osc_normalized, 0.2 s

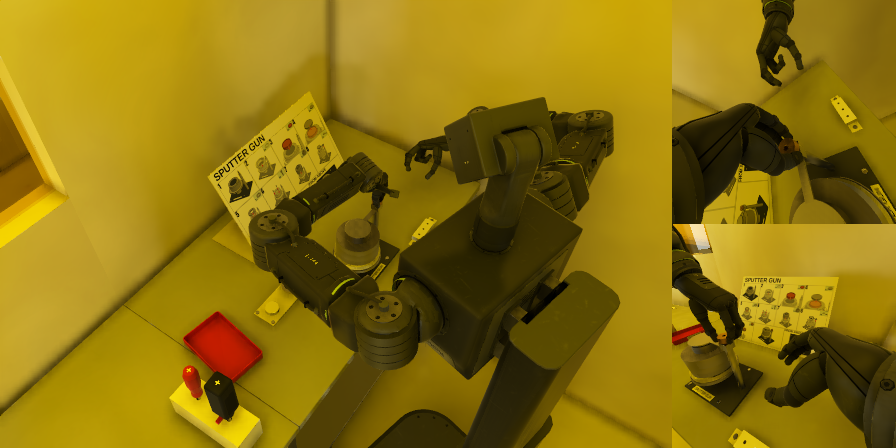R 470 -331 181, -17 67 -72, 93 35 10, 42, tips 13 12 104, 20 67 105, 5 67 105, -8 34 56, -18 33 50. L 468 -176 179, 0 1 -100, -45 89 0, 18, tips 19 -24 104, 20 -55 105, 5 -54 104, -8 -34 51, -17 -33 46. Base. Camera -237 588 1249, 50 -44 -75, -66 -75 0

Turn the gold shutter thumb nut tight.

[0.000, 0.000, 0.000, 0.000, 0.000, 0.000, -0.05, 0.000, 0.000, 0.000, 0.000, 0.000, 0.000, 0.000, 0.000, 0.000, 0.000, 0.000, 0.000, 0.000, 0.000, 0.000, 0.000, 0.000, 0.000, 0.000, 0.000, 0.000, 0.93, 0.023, 0.058, 0.028, 0.007, -0.037, 0.017, -0.003, -0.028, 0.015, 0.001, 0.001, -0.014, 0.000, -0.004, -0.007, 0.000, 0.000, 0.000]
